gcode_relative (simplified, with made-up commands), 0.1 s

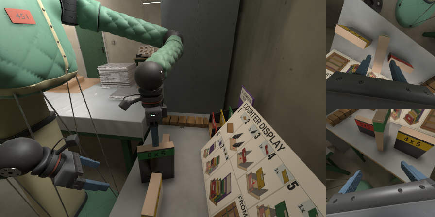R 415 -207 107, 54 45 -71, 72 -68 12, 110. L 573 -93 184, 4 -10 -99, -35 93 -11, 53. Base. Camera 696 -494 500, -20 88 -44, 98 20 -4

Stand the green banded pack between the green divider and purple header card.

T2 G91 G1 X0.0 Y-0.3 Z-3.2
